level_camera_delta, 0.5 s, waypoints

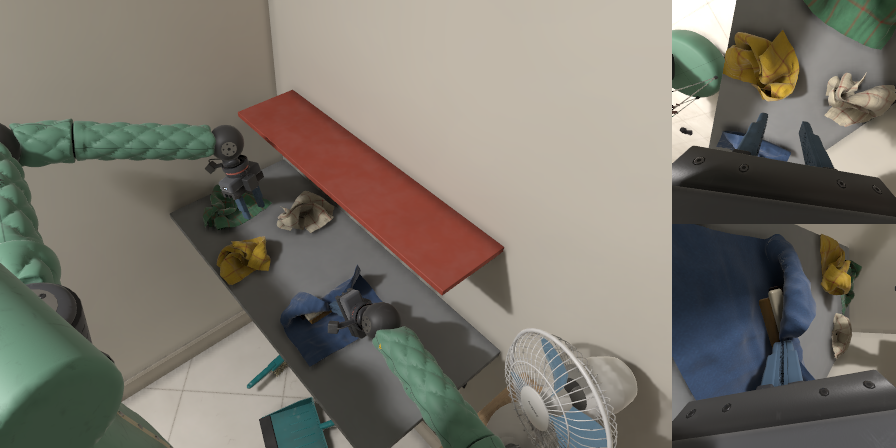R 0 1119 772, -49 62 62, -38 -79 49, 3. L -225 992 1006, 23 96 -15, 59 -1 81, 45. Base. Camera 1164, 0 72 69, 100 0 0

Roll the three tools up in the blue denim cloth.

R506512492497500497502 L500500500500500500500 B500500500
